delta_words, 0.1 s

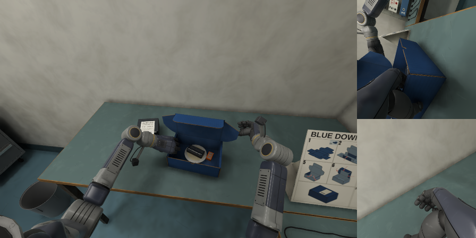R 268 486 487, -57 54 63, 75 1 66, 65, tips 15 7 124, 21 86 125, 4 87 125, -12 88 121, -28 89 109. L -28 608 453, 29 83 48, -93 12 35, 4, tips 12 -35 124, 19 -54 124, 4 -55 124, -13 -54 123, -28 -55 109. Base. Camera 646, 0 66 75, 100 0 0

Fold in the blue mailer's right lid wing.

R left 22 away 3 ccw 9 open 8t500494500i500503500m500502500r500503500l500503499 L right 1 down 2 away 1 tipaway 0 close 4t503476490i501515493m500505497r501504498l501502499
